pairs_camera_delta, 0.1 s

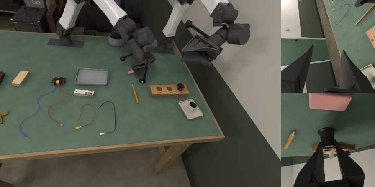R 10 -91 790, 43 79 43, 48 -61 63, 27. L 172 -157 609, -76 63 -14, 15 38 91, 60. Camera 1427, 15 -64 -75

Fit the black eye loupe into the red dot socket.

R: position x=-2 y=-4 z=-3 rotation rx=+0.1 ry=-0.2 rz=+0.2 grip=-1 | L: rotation rx=+0.0 ry=+0.1 rz=-0.1
